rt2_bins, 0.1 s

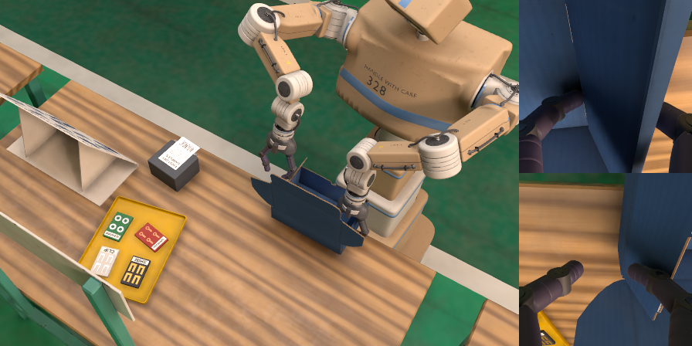R 438 -179 999, 20 2 -98, -8 100 0, 40, tips 0 -29 146, 0 28 147. L 421 76 871, 24 11 -97, -9 99 9, 39, tips 0 28 146, 0 -28 146. Base. Camera 1230 369 2333, -46 -36 -81, -61 79 0

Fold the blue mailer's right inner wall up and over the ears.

0 128 129 127 130 126 128 171 128 128 128 128 128 128 128 128 128 128 128 128 166 128 128 128 128 128 128 128 128 128
